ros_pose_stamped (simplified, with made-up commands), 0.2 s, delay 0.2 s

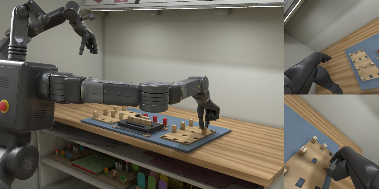R 523 -597 60, 0 0 -100, 98 -20 0, 10, tips 15 29 124, 15 64 125, 7 43 74, -10 41 66, -21 40 59. L 514 17 345, 0 0 -100, -100 0 0, 96, tips 15 12 123, 21 -106 124, 4 -106 125, -13 -107 122, -28 -104 102. Base. Camera -835 -1013 466, 87 46 -19, 47 -88 2
right_pose: {position: {x: 0.5231, y: -0.5974, z: 0.0597}, orientation: {x: -0.776, y: -0.631, z: -0.001, w: 0.001}}
right_gripper: {position: 0.0101}
right_thumb: {thumb_x: 0.0151, thumb_y: 0.0286, thumb_z: 0.1240}
right_index: {index_x: 0.0152, index_y: 0.0642, index_z: 0.1254}
right_middle: {middle_x: 0.0066, middle_y: 0.0432, middle_z: 0.0741}
right_ring: {ring_x: -0.0102, ring_y: 0.0406, ring_z: 0.0660}
right_little: {little_x: -0.0211, little_y: 0.0395, little_z: 0.0591}
left_pose: {position: {x: 0.5140, y: 0.0173, z: 0.3451}, orientation: {x: 0.707, y: -0.707, z: -0.001, w: 0.001}}
left_gripper: {position: 0.0960}
left_thumb: {thumb_x: 0.0151, thumb_y: 0.0120, thumb_z: 0.1231}
left_index: {index_x: 0.0211, index_y: -0.1057, index_z: 0.1242}
left_middle: {middle_x: 0.0040, middle_y: -0.1062, middle_z: 0.1253}
left_ring: {ring_x: -0.0125, ring_y: -0.1069, ring_z: 0.1215}
left_little: {little_x: -0.0281, little_y: -0.1044, little_z: 0.1022}
base: {forward: 0.0000, left: 0.0000, turn_left: 0.000}

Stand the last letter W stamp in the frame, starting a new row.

right_pose: {position: {x: 0.5232, y: -0.5980, z: 0.0584}, orientation: {x: -0.777, y: -0.630, z: -0.002, w: 0.000}}
right_gripper: {position: 0.0021}
right_thumb: {thumb_x: 0.0151, thumb_y: 0.0324, thumb_z: 0.1240}
right_index: {index_x: 0.0164, index_y: 0.0564, index_z: 0.1255}
right_middle: {middle_x: 0.0065, middle_y: 0.0437, middle_z: 0.0737}
right_little: {little_x: -0.0215, little_y: 0.0395, little_z: 0.0585}
left_pose: {position: {x: 0.5140, y: 0.0173, z: 0.3451}, orientation: {x: 0.707, y: -0.707, z: -0.001, w: 0.000}}
